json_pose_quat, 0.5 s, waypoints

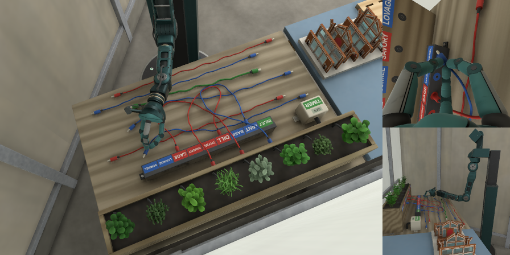R 625 -24 59, 86 -14 -50, -49 11 -87, 7, tips 0 -15 152, 8 5 152, -9 5 152. Base. Camera 938 197 1057, -36 -6 -93, -6 100 -4
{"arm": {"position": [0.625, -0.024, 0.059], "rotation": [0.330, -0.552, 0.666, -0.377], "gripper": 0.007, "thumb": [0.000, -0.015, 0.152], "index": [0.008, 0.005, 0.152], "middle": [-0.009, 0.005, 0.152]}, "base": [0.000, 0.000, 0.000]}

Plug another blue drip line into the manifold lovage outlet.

{"arm": {"position": [0.612, -0.012, 0.057], "rotation": [0.368, -0.670, 0.562, -0.314], "gripper": 0.000, "index": [-0.003, -0.002, 0.145], "middle": [0.004, -0.001, 0.145]}}
